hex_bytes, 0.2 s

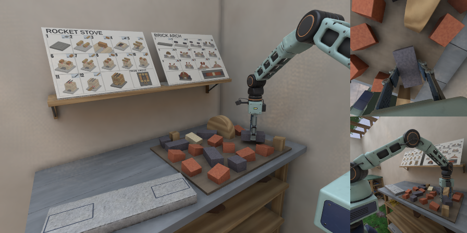R 392 379 915, 0 100 0, 31 0 95, 55. Base. Camera 1222, -1 27 96, 100 5 0

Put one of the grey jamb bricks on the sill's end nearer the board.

86F7276C37F47FC7C7AA6800800800
